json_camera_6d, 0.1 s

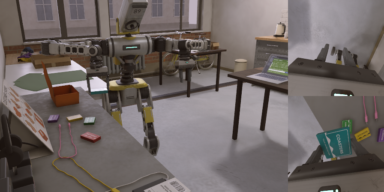R -247 -36 1377, 7 98 18, -98 10 -19, 89. L 252 -97 1526, 8 98 18, -92 14 -36, 45. Base. Camera 563, -2 -95 -31
{"right": {"position": [-0.247, -0.036, 1.377], "rotation": [0.208, 0.165, -0.964, -0.976, 0.105, -0.193], "gripper": 0.089}, "left": {"position": [0.252, -0.097, 1.526], "rotation": [0.375, 0.143, -0.916, -0.924, 0.140, -0.357], "gripper": 0.045}, "base": [0.000, 0.000, 0.000]}

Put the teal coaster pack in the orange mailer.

{"right": {"position": [-0.246, -0.036, 1.376], "rotation": [0.208, 0.166, -0.964, -0.976, 0.104, -0.193], "gripper": 0.087}, "left": {"position": [0.253, -0.096, 1.526], "rotation": [0.375, 0.144, -0.916, -0.924, 0.139, -0.357], "gripper": 0.045}, "base": [-0.032, 0.001, -0.031]}
